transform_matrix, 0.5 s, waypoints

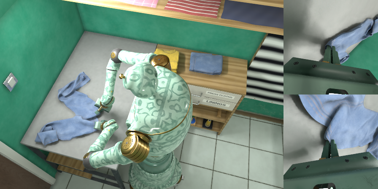R 442 -121 30, 43 -1 -90, 90 -5 43, 4. L 416 13 28, 68 -12 -73, 73 24 64, 3. Base. Camera -107 565 1501, 17 -51 -84, -96 -28 -2
right matrix: 0.046 0.903 0.427 0.442 0.999 -0.047 -0.009 -0.121 0.012 0.427 -0.904 0.030; gripper: 0.004
left matrix: -0.095 0.730 0.677 0.416 0.963 0.239 -0.122 0.013 -0.250 0.641 -0.726 0.028; gripper: 0.003
base: 0.000 0.000 0.000

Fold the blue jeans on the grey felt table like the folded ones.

right matrix: 0.046 0.903 0.427 0.442 0.999 -0.047 -0.008 -0.121 0.012 0.427 -0.904 0.030; gripper: 0.009
left matrix: -0.095 0.730 0.676 0.416 0.963 0.239 -0.122 0.013 -0.250 0.640 -0.726 0.027; gripper: 0.009
